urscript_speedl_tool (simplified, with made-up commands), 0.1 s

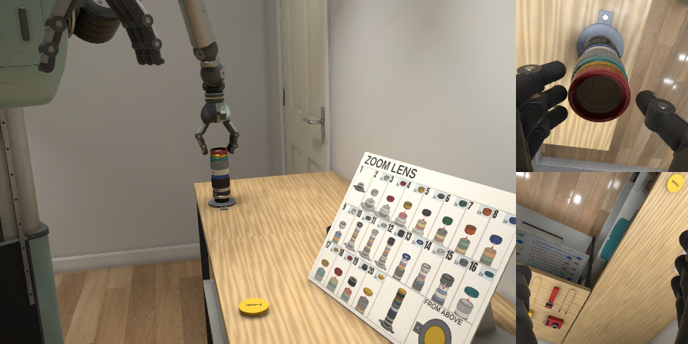R -215 15 752, 0 100 0, 77 0 64, 126, tips 0 -75 145, 23 74 147, 0 74 147, -23 74 147. L -142 331 1654, 0 100 -1, -96 0 -26, 62, tips 0 40 145, 23 -40 147, 0 -39 147, -23 -40 147. Base. Camera 1363, -1 24 97, 100 5 0

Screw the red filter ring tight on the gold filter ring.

right: speedl(in_tool([0.000, 0.000, 0.000, 0.00, 0.00, 0.00]), a=5)
right: rq_move(0)
right: set_thumb([0.000, 0.000, 0.000])
right: set_index([0.000, 0.000, 0.000])
right: set_middle([0.000, 0.000, 0.000])
right: set_ring([0.000, 0.000, 0.000])
left: speedl(in_tool([0.002, 0.004, -0.006, 0.00, 0.00, 0.00]), a=5)
left: rq_move(138)
left: set_thumb([0.000, -0.019, 0.000])
left: set_index([0.000, 0.012, 0.000])
left: set_middle([0.000, 0.011, 0.000])
left: set_ring([0.000, 0.012, 0.000])
set_base([0.000, 0.000, 0.00])
